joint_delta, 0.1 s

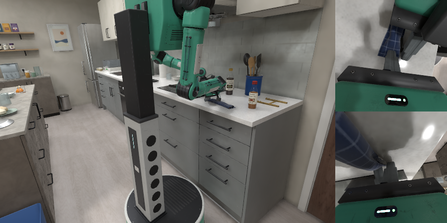R joints -3 -9 -9 90 32 -72 106, 470 13 16, 18 66 -73, -97 26 -1, 0. L joints 46 24 -86 81 70 -52 -47, 508 15 17, -6 -42 -91, -99 17 -1, 0. Torso joints 945. Base. Camera -604 -831 414, 60 73 -34, 76 -65 -5

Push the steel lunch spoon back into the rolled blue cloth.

R497510508506506494496501 L499498499495499499500500 B500500500
